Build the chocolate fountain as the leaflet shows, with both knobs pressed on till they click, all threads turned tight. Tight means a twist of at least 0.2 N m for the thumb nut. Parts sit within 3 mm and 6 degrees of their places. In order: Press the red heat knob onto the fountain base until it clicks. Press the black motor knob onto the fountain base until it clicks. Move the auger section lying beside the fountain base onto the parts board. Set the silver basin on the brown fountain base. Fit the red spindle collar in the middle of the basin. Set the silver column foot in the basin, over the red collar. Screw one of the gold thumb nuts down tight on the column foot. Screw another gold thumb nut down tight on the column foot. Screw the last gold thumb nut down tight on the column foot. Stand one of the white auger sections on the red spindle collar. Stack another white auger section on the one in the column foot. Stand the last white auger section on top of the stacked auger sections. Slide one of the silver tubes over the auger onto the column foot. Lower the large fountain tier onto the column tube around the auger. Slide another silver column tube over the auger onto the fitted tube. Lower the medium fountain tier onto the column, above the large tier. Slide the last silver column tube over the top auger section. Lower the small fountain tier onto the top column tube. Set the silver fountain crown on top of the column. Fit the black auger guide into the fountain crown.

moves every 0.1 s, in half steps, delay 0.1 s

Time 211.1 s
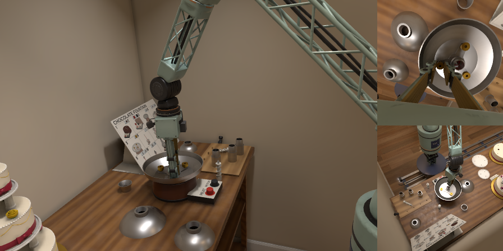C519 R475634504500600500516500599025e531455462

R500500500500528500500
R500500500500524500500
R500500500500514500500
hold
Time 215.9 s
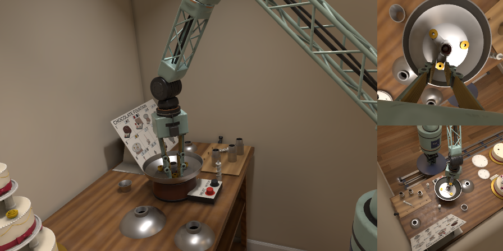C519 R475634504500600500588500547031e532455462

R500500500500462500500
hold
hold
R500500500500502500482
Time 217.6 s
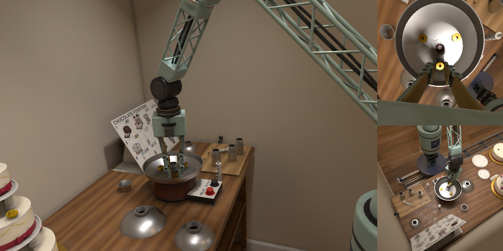C519 R475634504500600500600500492025e532455462

R500500500500582500500
R500500500500582500500
R500500500500582500500
R500500500500582500500
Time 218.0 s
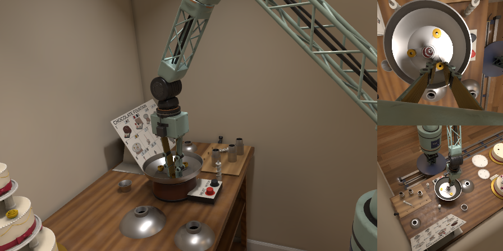C519 R475634504500600500577500437025e532455462

R500500500500582500500
R500500500500582500500
R500500500500582500500
R500500500500582500500
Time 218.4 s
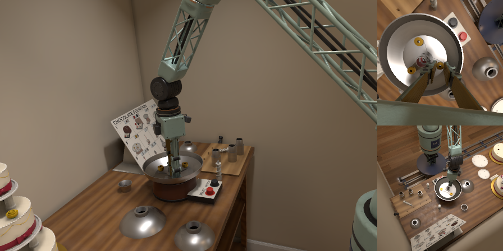C519 R475634504500600500520500402025e532455462

R500500500500582500500
R500500500500582500500
R500500500500582500500
R500500500500582500500
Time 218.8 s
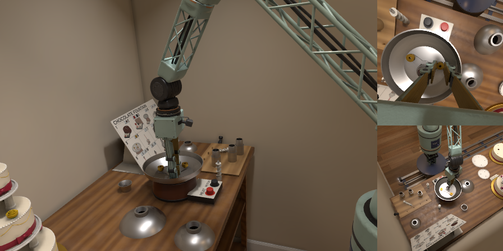C519 R475634504500600500468500405025e532455462

R500500500500584500500
R500500500500582500500
R500500500500582500500
R500500500500582500500
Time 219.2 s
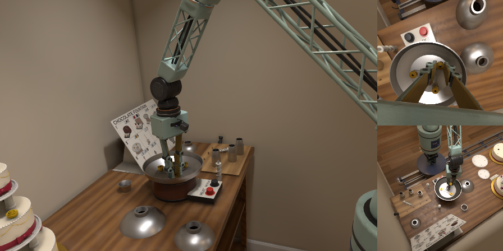C519 R475634504500600500416500446025e531455462

R500500500500582500500
R500500500500582500500
R500500500500582500500
R500500500500582500500
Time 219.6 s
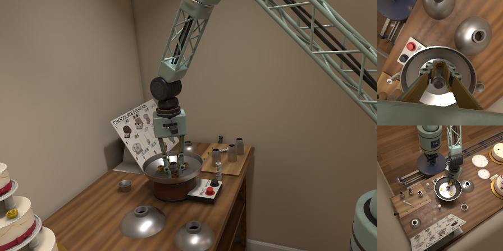C519 R475634504500600500400500504025e531455462

R500500500500582500500
R500500500500582500500
R500500500500584500500
R500500500500584500500
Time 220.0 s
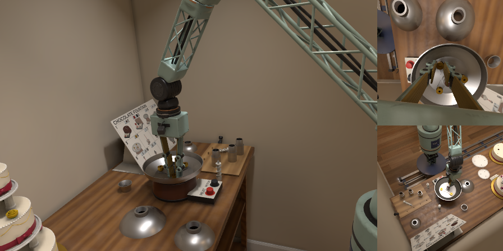C519 R475634504500600500420500560025e531455462

R500500500500582500500
R500500500500582500500
R500500500500582500500
R500500500500582500500
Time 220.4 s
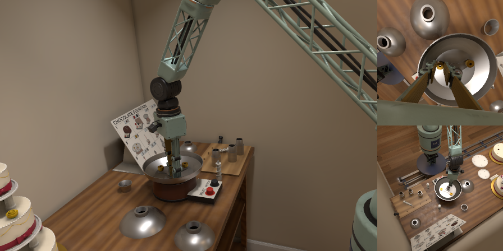C519 R475634504500600500469500595025e531455462

R500500500500582500500
R500500500500582500500
R500500500500564500500
R500500500500532500500
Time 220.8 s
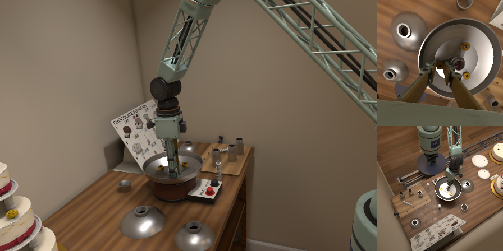C519 R475634504500600500527500596025e531455462

hold
hold
R500500500500500500510
R500500500500500500506
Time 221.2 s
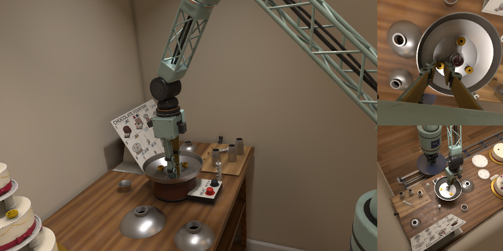C519 R475634504500600500535500594025e531455462

hold
hold
hold
hold
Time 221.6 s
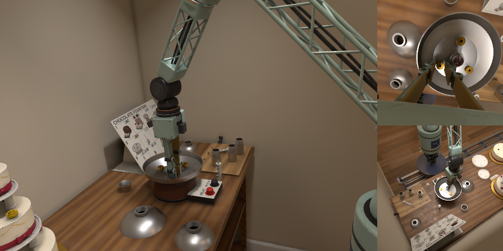C519 R475634504500600500535500594032e531455462

R500500500500494500500
R500500500500466500500
R500500500500436500500
R500500500500420500500
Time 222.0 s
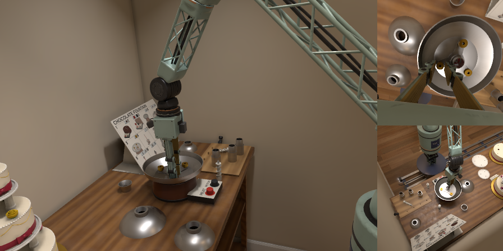C519 R475634504500600500512500599032e531455462

R500500500500418500500
R500500500500418500500
R500500500500418500500
R500500500500418500500
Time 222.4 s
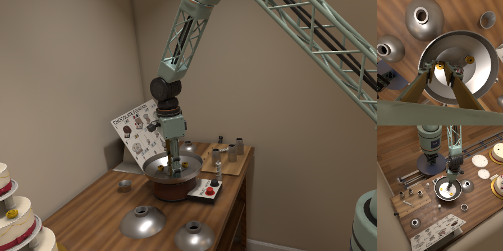C519 R475634504500600500453500588032e531455462

R500500500500418500500
R500500500500418500500
R500500500500418500500
R500500500500418500500
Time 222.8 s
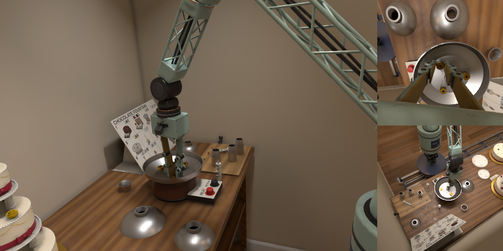C519 R475634504500600500411500546032e531455462

R500500500500418500500
R500500500500418500500
R500500500500418500500
R500500500500418500500
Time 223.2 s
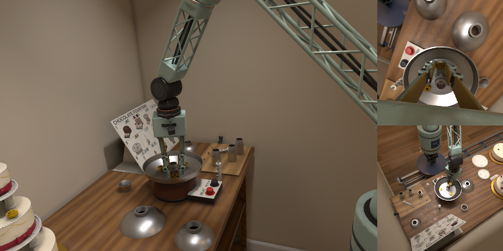C519 R475634504500600500401500487032e532455462

R500500500500418498500
R500500500500418498500
R500500500500418500500
R500500500500418500500
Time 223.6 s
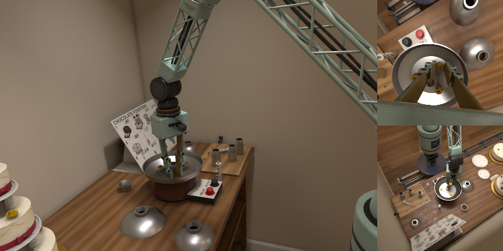C519 R475634504500600500421500439032e531455462

R500500500500418500500
R500500500500418500500
R502500500500418500500
R500500500500418500500
